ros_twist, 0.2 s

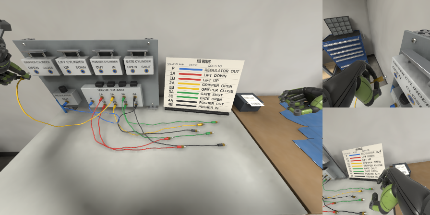R 412 -437 1087, 15 77 -62, 98 -18 1, 15, tips 17 25 106, 17 68 107, 6 43 74, -10 40 66, -21 39 59. L 562 570 1123, 50 1 -86, 1 -100 0, 0, tips 17 -36 106, 18 -57 108, 7 -45 61, -10 -43 55, -22 -42 50. Base. Camera 106 -2 1345, 76 -1 -65, -2 -100 0

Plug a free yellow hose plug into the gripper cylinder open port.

right_twist: {linear: {x: 0.000, y: 0.000, z: 0.000}, angular: {x: 0.00, y: 0.00, z: 0.00}}
right_gripper: {position: 0.015}
right_thumb: {thumb_x: 0.000, thumb_y: 0.000, thumb_z: 0.000}
right_index: {index_x: 0.000, index_y: 0.000, index_z: 0.000}
right_middle: {middle_x: 0.000, middle_y: 0.000, middle_z: 0.000}
right_ring: {ring_x: 0.000, ring_y: 0.000, ring_z: 0.000}
right_little: {little_x: 0.000, little_y: 0.000, little_z: 0.000}
left_twist: {linear: {x: 0.022, y: -0.002, z: -0.014}, angular: {x: 0.00, y: 0.00, z: 0.00}}
left_gripper: {position: 0.000}
left_thumb: {thumb_x: 0.000, thumb_y: 0.000, thumb_z: 0.000}
left_index: {index_x: 0.000, index_y: 0.000, index_z: 0.000}
left_middle: {middle_x: 0.000, middle_y: 0.000, middle_z: 0.000}
left_ring: {ring_x: 0.000, ring_y: 0.000, ring_z: 0.000}
left_little: {little_x: 0.000, little_y: 0.000, little_z: 0.000}
cmd_vel: {linear: {x: 0.000, y: 0.000}, angular: {z: 0.00}}
